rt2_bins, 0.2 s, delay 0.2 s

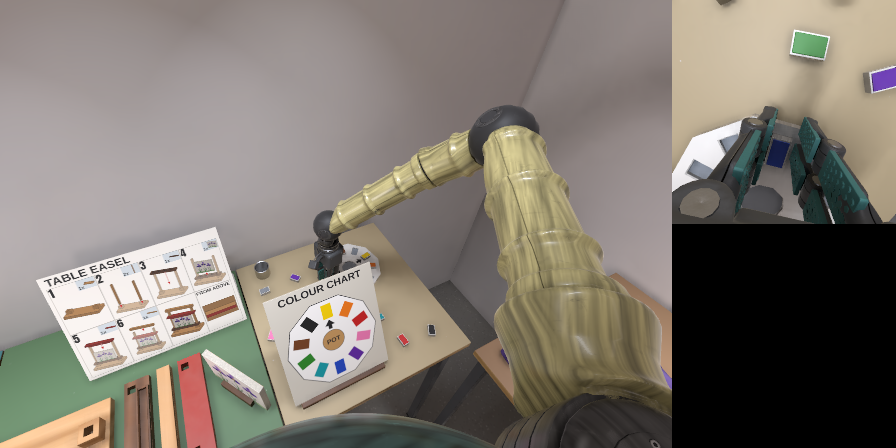R 725 -261 31, -1 3 -100, 97 25 0, 26. Base. Camera 126 -33 889, 66 -28 -69, -39 -92 0

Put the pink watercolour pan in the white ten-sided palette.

0 128 130 142 128 128 117 141 128 128 128
